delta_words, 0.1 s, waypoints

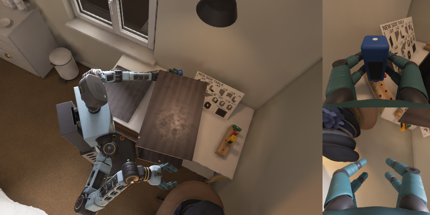R 137 1028 98, 87 50 -2, 3 0 100, 40, tips 18 -28 131, 19 28 131, -19 29 131, -19 -28 131. L 270 1486 952, 94 26 23, 24 1 -97, 34, tips 19 24 130, 19 -27 131, -19 -26 131, -19 24 129. Base. Camera 2448, 7 91 40, 100 -8 0

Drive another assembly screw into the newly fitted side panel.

R right 0 tipaway 0 open 1t500499500i500500500m500501499r500500500 L down 2 tipright 1 close 14t500464482i501555456m501555455r501448460 B500500500
